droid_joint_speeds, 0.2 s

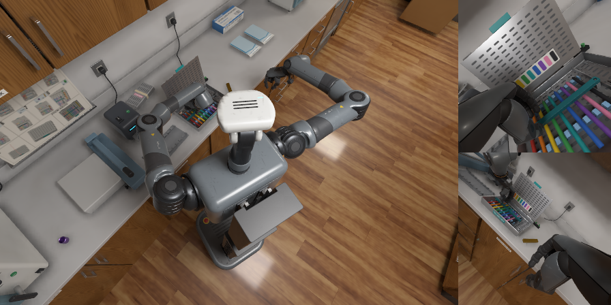R joints -44 96 31 105 117 -45 -35, 459 -500 173, -1 0 -100, 87 50 -1, 5, tips 17 31 124, 25 61 125, 6 44 75, -13 41 66. L joints 84 13 -89 61 -129 72 -84, 604 -93 57, 2 1 -100, -94 -33 -2, 20, tips 17 -28 123, 25 -65 124, 6 -65 125, -13 -40 66. Torso joints 755. Base. Camera -150 187 1121, 36 -26 -90, -52 -85 4

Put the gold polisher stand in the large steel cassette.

[-0.01, 0.00, 0.01, 0.01, -0.01, 0.00, 0.01, 0.95, 0.000, 0.000, 0.000, 0.000, 0.000, 0.000, 0.000, 0.000, 0.000, 0.000, 0.000, 0.000, 0.20, 0.57, 0.05, 0.87, 0.18, 0.03, -0.17, 0.67, 0.000, 0.005, 0.000, 0.000, -0.005, 0.000, 0.000, -0.005, 0.000, 0.001, 0.001, 0.005, 0.000, 0.000, 0.000, 0.00]
